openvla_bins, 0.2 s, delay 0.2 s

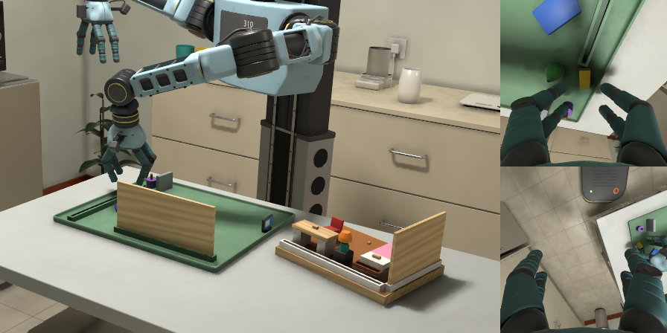R -392 -290 1746, -6 95 31, 63 28 -73, 112, tips 19 -66 131, 19 66 131, -19 66 131, -19 -66 131. L -283 19 1599, -3 88 48, -98 -11 16, 46, tips 19 31 131, 19 -31 131, -19 -31 131, -19 32 131. Base. Camera 577, 6 -95 -31

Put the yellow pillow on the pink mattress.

128 128 128 128 128 128 255 128 128 128 128 128 128 128 128 128 128 128 128 127 130 128 128 128 128 54 128 118 128 128 137 129 128 137 129 128 118 129 128 128 128
